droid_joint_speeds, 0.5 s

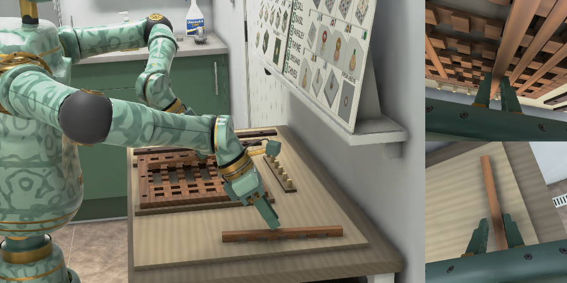R joints 99 67 -109 105 76 -62 75, 553 -382 54, 49 -6 -87, -12 -99 0, 28. L joints 105 18 -113 121 81 -94 -41, 459 45 75, 53 0 -85, 1 100 0, 17. Torso joints 306. Base. Camera 300 -1679 606, 10 95 -28, 99 -12 -5

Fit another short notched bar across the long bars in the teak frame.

[0.00, 0.00, 0.00, 0.00, 0.00, 0.00, 0.00, 0.75, -0.04, 0.05, 0.00, 0.03, -0.10, 0.04, 0.02, 1.00, 0.000, 0.000, 0.000, 0.000]
